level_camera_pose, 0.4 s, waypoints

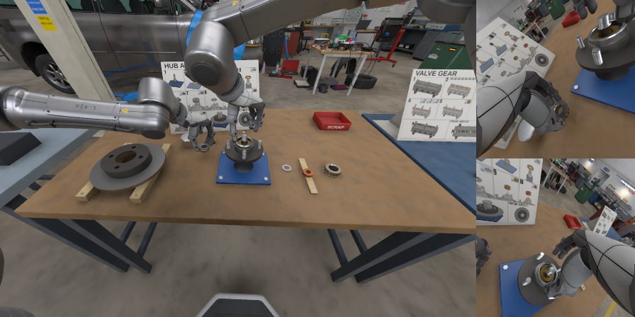R 19 261 409, 0 100 0, 73 0 68, 67, tips 12 9 134, 26 93 135, 7 92 135, -11 44 71. L -128 361 474, 0 100 0, -60 0 -80, 35, tips 14 -24 134, 27 -75 135, 6 -75 135, -11 -46 60. Base. Camera 414, 0 67 74, 100 0 0
R505565352500600500573500568067t500500500i500500500m500500500r500500500 L468590368500600500440500420035t500500500i500500500m500500500r500500500 B500500500

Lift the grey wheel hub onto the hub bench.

R505576352500600500573500569067r500499500 L468598368500600500440500420021t501480495i498512497m500507498 B500500501
